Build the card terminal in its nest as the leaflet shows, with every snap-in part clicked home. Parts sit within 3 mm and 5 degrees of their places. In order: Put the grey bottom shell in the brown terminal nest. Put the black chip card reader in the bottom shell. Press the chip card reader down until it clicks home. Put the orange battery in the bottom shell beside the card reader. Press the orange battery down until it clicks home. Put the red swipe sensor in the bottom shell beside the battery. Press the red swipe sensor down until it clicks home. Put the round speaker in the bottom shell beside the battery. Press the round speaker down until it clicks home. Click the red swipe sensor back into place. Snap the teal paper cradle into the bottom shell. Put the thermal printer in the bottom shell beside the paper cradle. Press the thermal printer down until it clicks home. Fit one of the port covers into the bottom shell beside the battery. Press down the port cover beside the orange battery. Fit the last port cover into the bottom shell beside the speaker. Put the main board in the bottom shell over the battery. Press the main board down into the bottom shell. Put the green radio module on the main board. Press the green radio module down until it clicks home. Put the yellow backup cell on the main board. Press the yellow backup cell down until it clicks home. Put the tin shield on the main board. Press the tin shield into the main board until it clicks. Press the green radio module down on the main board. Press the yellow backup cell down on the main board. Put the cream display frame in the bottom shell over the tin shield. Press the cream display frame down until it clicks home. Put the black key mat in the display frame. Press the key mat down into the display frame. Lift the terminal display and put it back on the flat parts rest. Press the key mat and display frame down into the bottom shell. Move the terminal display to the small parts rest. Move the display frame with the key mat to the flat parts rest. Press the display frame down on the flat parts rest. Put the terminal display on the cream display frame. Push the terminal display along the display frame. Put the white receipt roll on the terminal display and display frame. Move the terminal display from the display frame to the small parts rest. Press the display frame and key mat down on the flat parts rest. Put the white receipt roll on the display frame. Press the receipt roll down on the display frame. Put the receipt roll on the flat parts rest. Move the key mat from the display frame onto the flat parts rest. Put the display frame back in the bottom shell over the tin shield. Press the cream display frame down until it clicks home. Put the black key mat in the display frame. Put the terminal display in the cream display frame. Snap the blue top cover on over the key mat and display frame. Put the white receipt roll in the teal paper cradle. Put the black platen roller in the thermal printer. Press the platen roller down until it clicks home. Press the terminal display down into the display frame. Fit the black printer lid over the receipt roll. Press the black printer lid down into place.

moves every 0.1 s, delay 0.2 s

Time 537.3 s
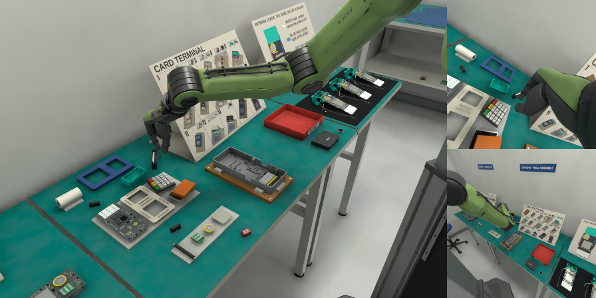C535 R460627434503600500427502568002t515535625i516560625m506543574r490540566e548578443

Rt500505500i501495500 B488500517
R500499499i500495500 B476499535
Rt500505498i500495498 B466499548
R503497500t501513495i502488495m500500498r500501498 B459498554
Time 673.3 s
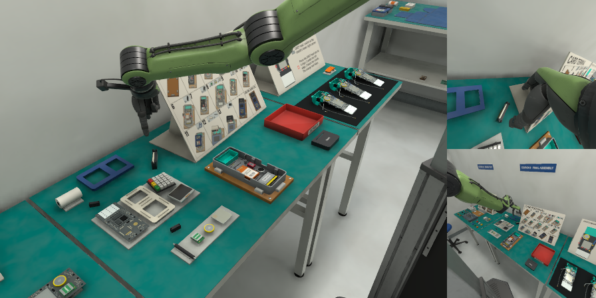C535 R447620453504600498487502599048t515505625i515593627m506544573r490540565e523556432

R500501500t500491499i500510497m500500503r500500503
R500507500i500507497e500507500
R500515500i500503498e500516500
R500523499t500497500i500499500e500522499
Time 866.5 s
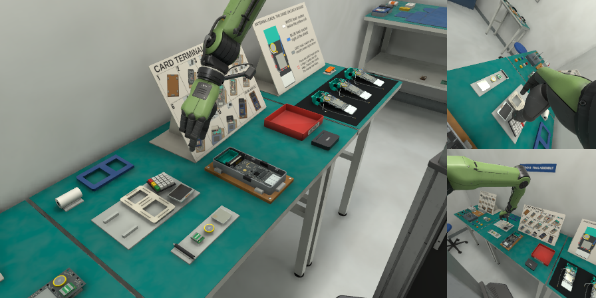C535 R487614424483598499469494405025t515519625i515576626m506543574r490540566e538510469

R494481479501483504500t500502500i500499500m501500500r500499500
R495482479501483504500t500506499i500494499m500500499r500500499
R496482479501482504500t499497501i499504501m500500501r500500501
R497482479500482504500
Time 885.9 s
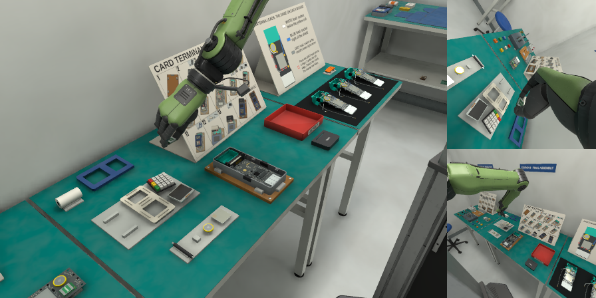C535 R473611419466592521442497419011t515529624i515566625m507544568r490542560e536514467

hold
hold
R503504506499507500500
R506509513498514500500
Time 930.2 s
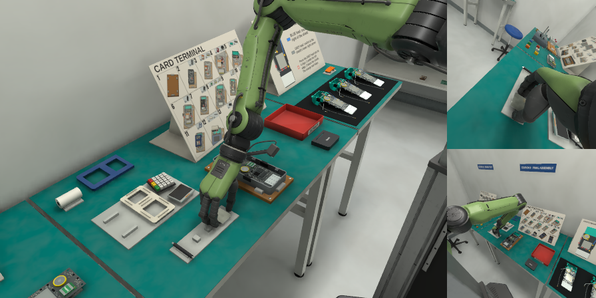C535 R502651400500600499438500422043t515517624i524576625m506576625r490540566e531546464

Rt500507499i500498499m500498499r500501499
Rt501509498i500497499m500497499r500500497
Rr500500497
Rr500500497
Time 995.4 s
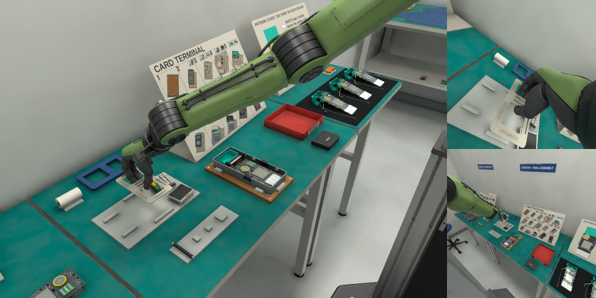C535 R451635409500600500422500562022t515530624i523566625m506566625r490543556e537558415

R529501524504501505500
R536501525504500505500
R540502524503500504500
R543503521502499503500
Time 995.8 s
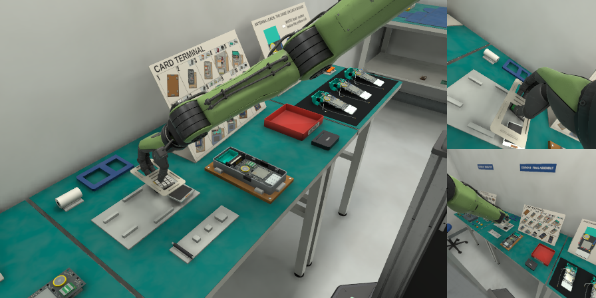C535 R460635417493600505423492563021t515530624i523566625m506566625r490543556e545562429

R545504518
R546504514499498500500
R546505511
R546505509498498498500
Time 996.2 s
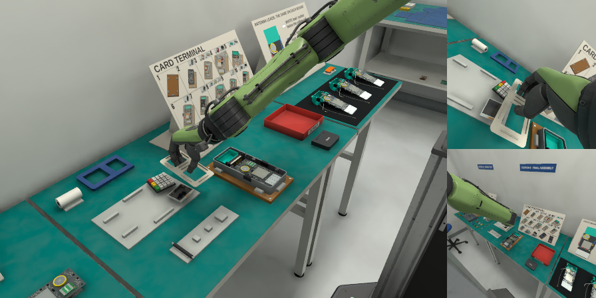C535 R478636426489599507422487562021t515530624i523566625m506566625r490543556e556560449

R546506508498498497500
R547505508498499496500
R547503507497500496500
R548502506497500495500
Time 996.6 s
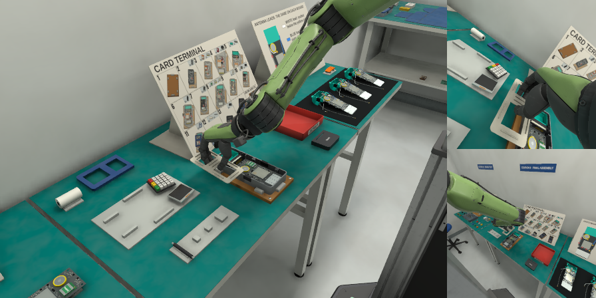C535 R497638431491599505420490560021t515530624i523566625m506566625r490543556e564554462

R547502505497499494500
R540502504498500495500
R529502502498500496500
R516502501
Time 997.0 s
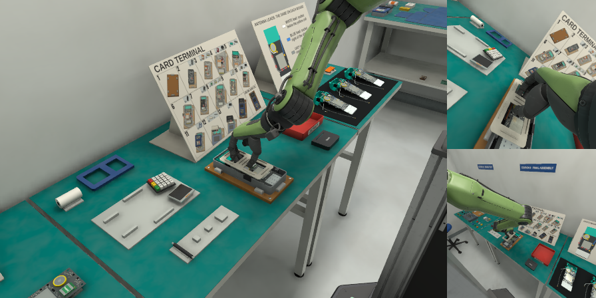C535 R516638434497600501420497559021t515530624i523566625m506566625r490543556e570548471

hold
hold
hold
R502501501500501499500
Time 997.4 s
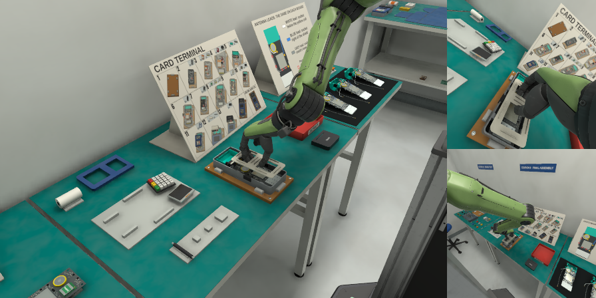C535 R522638434499600500420500560021t515530624i523566625m506566625r490543556e573545474

R502502502500502499500
hold
R500500501500501500500
hold
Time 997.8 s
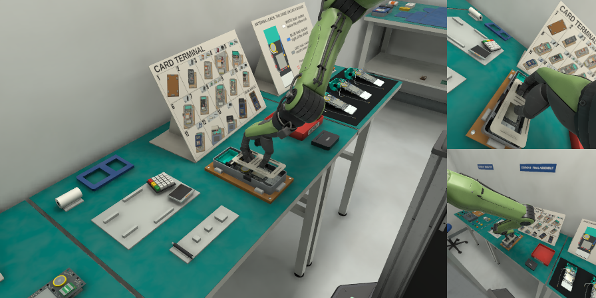C535 R522639435500600500421500561021t515530624i523566625m506566625r490543556e573546474

hold
R500500499
R500504499
R500509500e501509499
R500512500e500511501
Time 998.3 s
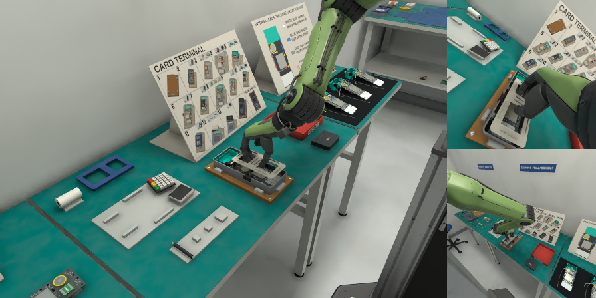C535 R522639435500600500421500561021t515530624i523566625m506566625r490543556e573546474

R501508500
hold
hold
R500500500
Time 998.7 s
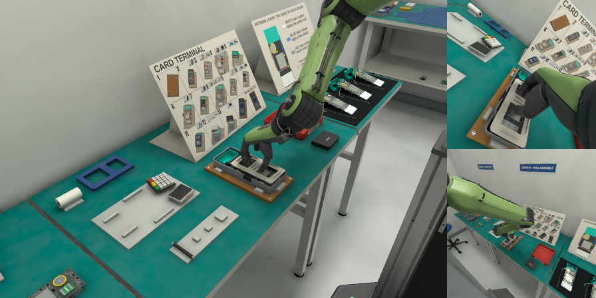C535 R522643435500600500421500561021t515530624i523566625m506566625r490543556e574550473

hold
hold
hold
R500500500
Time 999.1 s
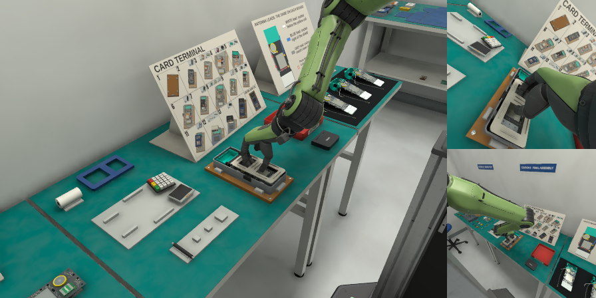C535 R522643435500600500421500561021t515530624i523566625m506566625r490543556e574550473

R500500500500499500500
hold
hold
hold
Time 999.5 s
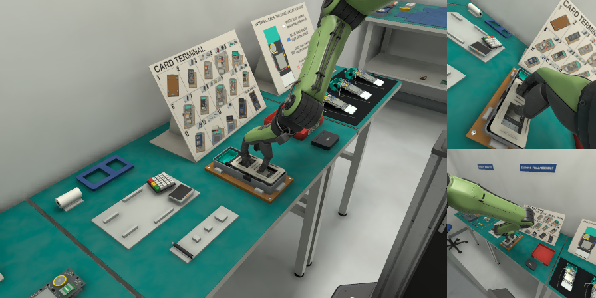C535 R522643435500600500420500561021t515530624i523566625m506566625r490543556e574550473

R500501500
hold
R500502499e499503500
R500502499
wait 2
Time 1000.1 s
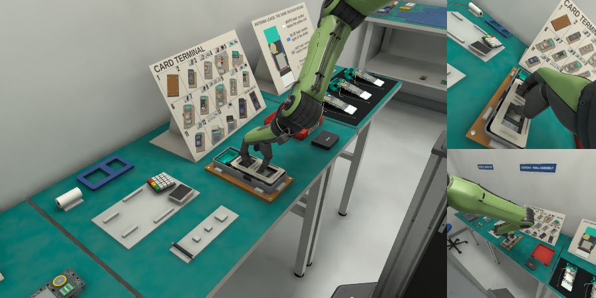C535 R522643435500600500420500561021t515530624i523566625m506566625r490543556e574550473

Rt499507498i500497499m500496498
Rt500502500i500499500m500499500
Rt500499500i500501500m500501500
Rt501498500i500503500m500502500
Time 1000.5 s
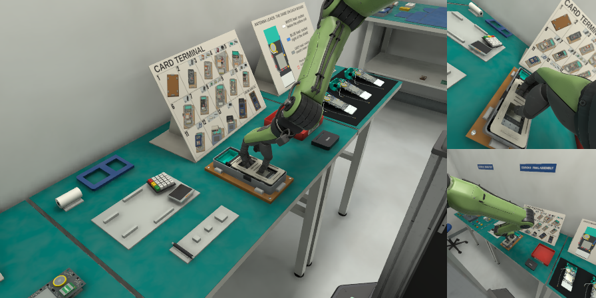C535 R522644435500600500420500560022t514529624i523566625m506566625r490543556e573550473

Rt500498500i500503500m500503500
Rt500498500
Rt500497500i500500501r500499503
Rr500499505
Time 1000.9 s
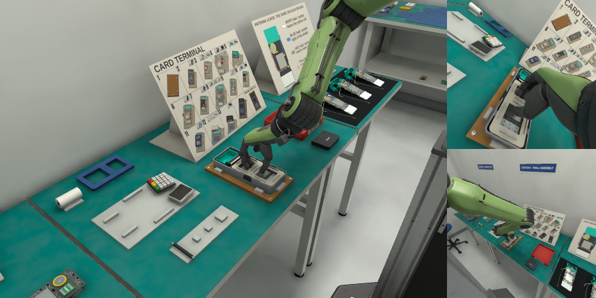C535 R522644435500600500420500561027t515527624i523569625m506569625r490543556e573550473

Rr500499505
Rr500499505
Ri500500499r500498504
hold
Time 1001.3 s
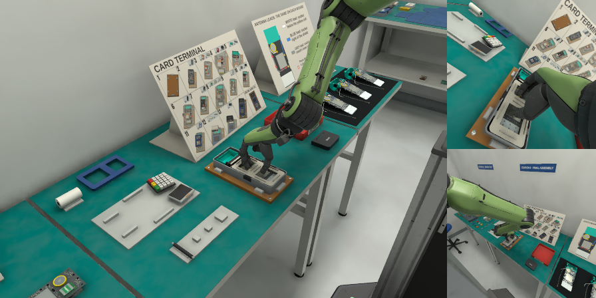C535 R522644435500600500420500561030t515524624i523569626m506570625r490542561e573550473

hold
Rr500500501
hold
R500499500r500500501
R500496500r500500501e500496500
R500492500e500492500
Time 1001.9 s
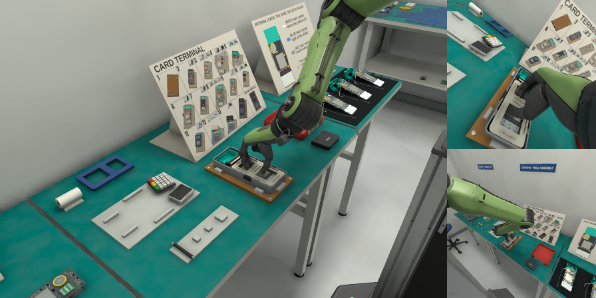C535 R522644435500600500420500561030t515524624i523569625m506570625r490540565e573550473

R500491500
hold
hold
R500499500
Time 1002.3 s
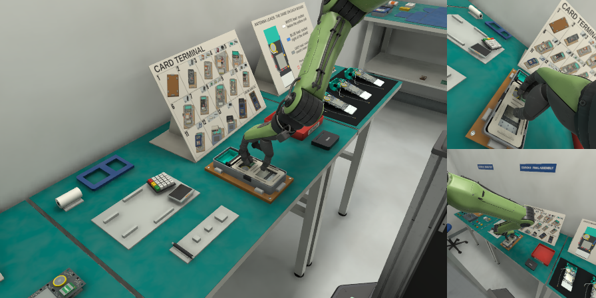C535 R522641435500600500420500560030t515524624i523569625m506570625r490540566e573548473

hold
hold
Rt500505500i500497500m500495500
hold
Rt500505500i500497500m500495500
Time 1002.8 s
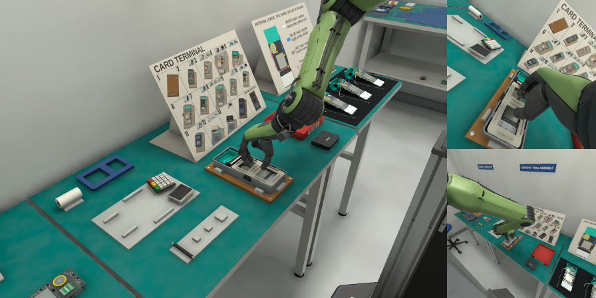C535 R522641435499600500420500560030t515524624i523569625m506570625r490540566e573547474

Rt500504500i500497500m500495500
Rt500504500i500497500m500495500
Rt500504500i500497500m500495500
Rt500504500i500496500m500495500
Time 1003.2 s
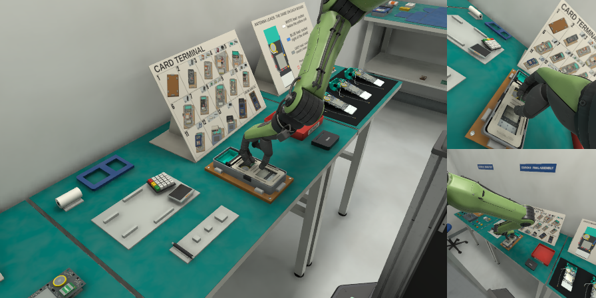C535 R522641435499600500420500560019t515530624i523566625m506563625r490540566e573547474

Rt500504500m500495500
Rt500504500i500496500m500495500
Rt500504500i500496501m500495500
Rt500504500i500496500m500495500
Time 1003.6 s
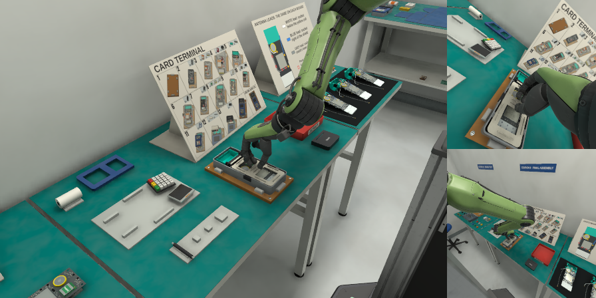C535 R522641435499600500420500560009t515535624i523561625m506557626r490540566e573548474

Rt500505500i500495500
Rt500505500i500494500
Ri500495500
Rt500504499i500499499m500498499
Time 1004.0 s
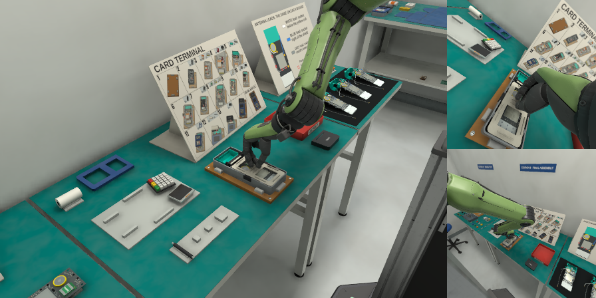C535 R522641435499600500420500560000t515540625i524556625m506551626r490540566e573548474

Rt500507498i499498499m500496498r500500499
Rt501511496i499496498m500494497r500500497
Rt501512496i499495498m499494497
R500501500r500500497
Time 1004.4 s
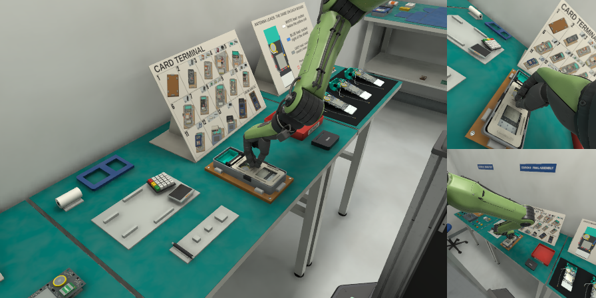C535 R522641435499600500420500560000t515543625i524553625m506551626r490540566e573548474

Rr500500497
R500502499r500500497
R500503499r500500497
R500504500r500501497e501504499
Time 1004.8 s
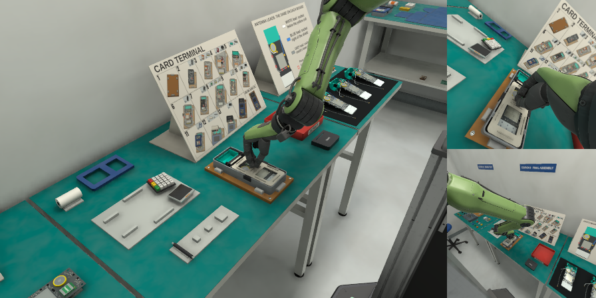C535 R522641435500600500420500560000t516545624i524553625m506550626r490540562e573548474

R501504501
R501505500t501510496r500501498e500505501
R500506500r500501498
R499500500500500500500r500501499e500500500
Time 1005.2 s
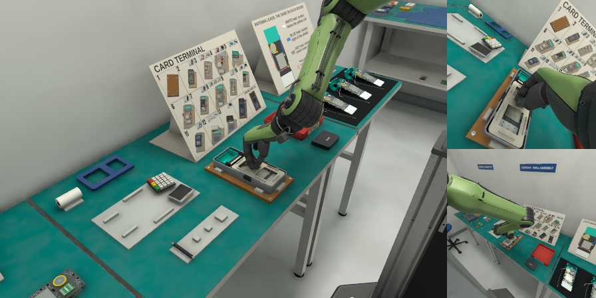C535 R522642435500600500420500561000t516545624i524552625m506550626r490541558e573549473

Rt501510496r500501499
R499501500
Rt501509496m500493497r500501500
Rt500506498i499497499m500495498r500500501
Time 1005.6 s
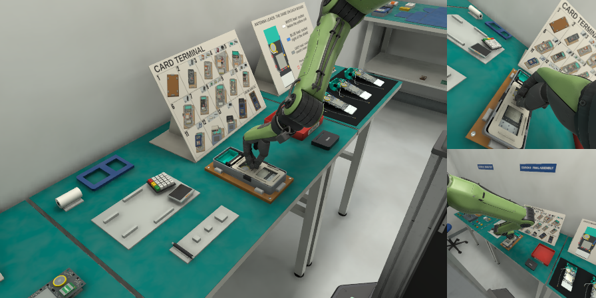C535 R522642435499600500420500561000t515545624i524553625m506550625r490542556e573549474

Ri499497499m500495498r500499502
Rt500506498r500499502
R500497500r500499502
R500491500e500491500
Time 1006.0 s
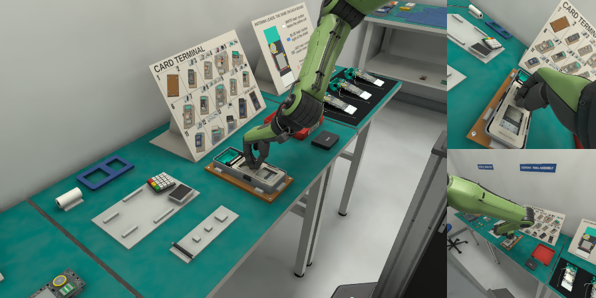C535 R522642435499600500420500561000t516544624i524553625m506550626r490542557e573549473

R500483500t500507498m500497498r500500501e501483500
R500479500t500509497i499497499e501479499
R500482500t500510496i499496498m500496497r500501499e501482499
R500490500t501510496m499495497r500501498
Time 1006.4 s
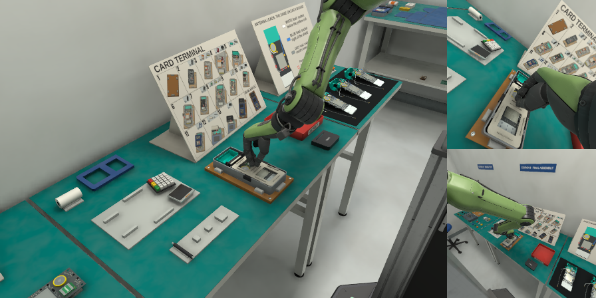C535 R522639435499600500420500561000t516544624i524552625m506550626r490542559e573546474

Rt501510496i499495498r500501498
hold
Rr500500499
Rr500500499
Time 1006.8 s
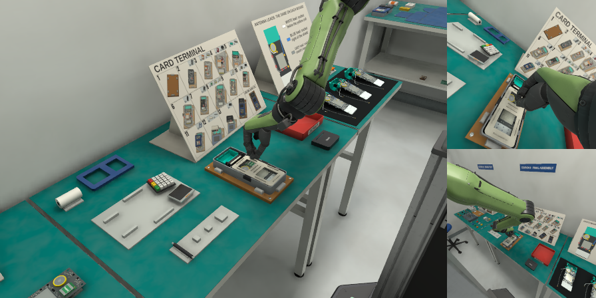C535 R522634435499600500420500561000t516545624i524553625m506550625r490543557e573541473

hold
R494501499t500507497i499497499m500497498r500500501
R484503500501501502500t500502499i499498500m500499499r500499505
R472506501502502503500t499489500i500508500m501510500r500499505
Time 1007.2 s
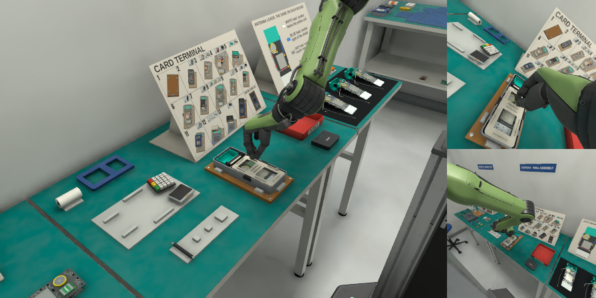C535 R522634435499600500420500561000t516545624i524553625m506550625r490543556e573541474

R463507502502502504500t499487501i501508501m501508501r500498507
R457507502502503504500i500508500m500510500r500498506
R455505502502503504500t500493500i500506500m500506500r500499504
R454503501502503504500t500493500i500507500m500508500
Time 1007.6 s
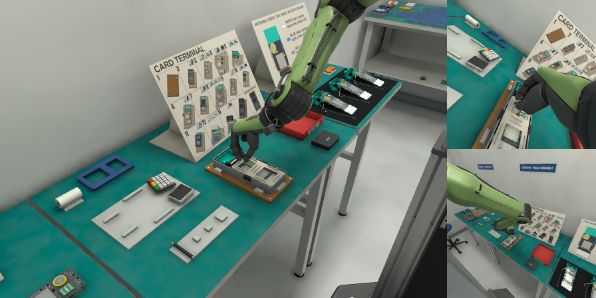C535 R511636435496600502422496562006t515537624i524558625m506557625r490541562e571545469

R454502502502504503500t500494500i500507500m500507500
R453502501502505502500t500493500i500507500m500507500
R452502501501505502500t500487500i500513500m500513500
R453501499500505501500t500483500i500516500m500516500
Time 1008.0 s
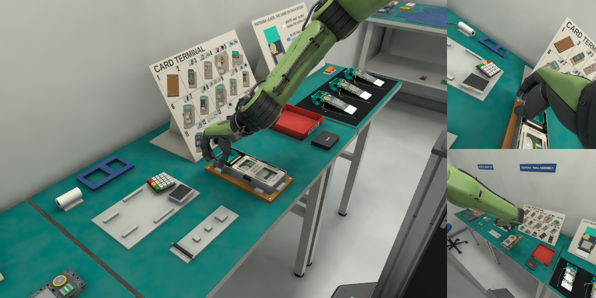C535 R492639436491599505425490566024t515527624i524567626m506567625r490540566e564552459

R455499498499506500500
R459498496499506499500
R464497494498506498500
R470497490497505497500
